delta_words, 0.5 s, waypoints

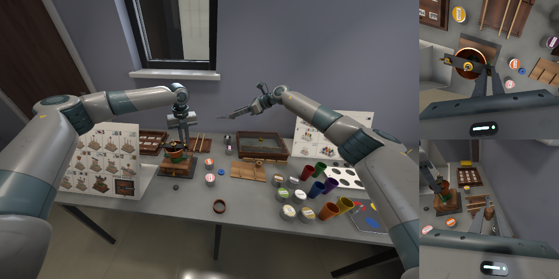R 131 370 701, -72 57 39, 48 0 88, 27. L -124 455 543, 0 100 0, 95 0 31, 13. Base. Camera 640, 0 62 79, 100 0 0

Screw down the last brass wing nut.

R right 0 tipaway 0 close 27 L away 1 cw 75 close 13 B500500500
